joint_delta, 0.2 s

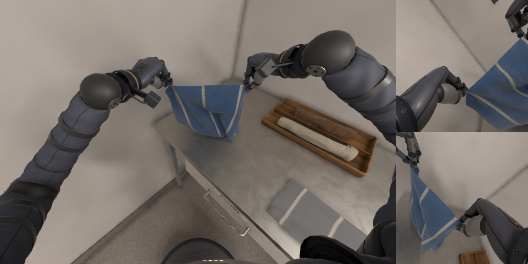R joints 67 62 -43 127 58 -78 44, 526 -227 1173, 31 7 -95, 93 21 32, 0, tips 14 38 125, 17 51 125, 6 45 62, -10 43 56, -22 41 51. L joints 53 27 -40 118 30 -64 30, 584 20 1169, 53 -34 -78, -65 42 -63, 0, tips 13 -47 122, 22 -52 126, 3 -48 125, -13 -47 121, -27 -49 109. Torso joints 730. Base. Head -8 49. Camera 127 -12 1439, 65 -10 -75, -15 -99 0

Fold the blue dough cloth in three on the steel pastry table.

R536504504500500493512500t504535483i506469483m500499501r499500501l501499501 L547471504510479416537500t505476487i497519492m501506496r500499500l500500500 T499 B500500500
